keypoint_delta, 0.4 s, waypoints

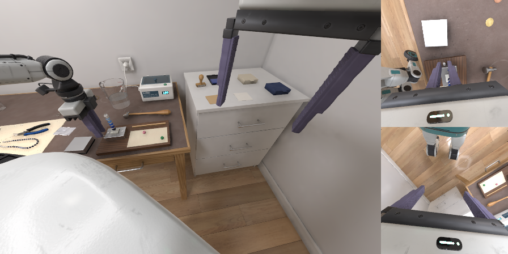R 123 142 195, 0 100 0, -83 0 55, 128. L -384 389 374, 0 100 0, -17 0 99, 21. Camera 451, 0 69 72, 100 0 0

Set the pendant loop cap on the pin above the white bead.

R500500500 L499527499501499501500499501
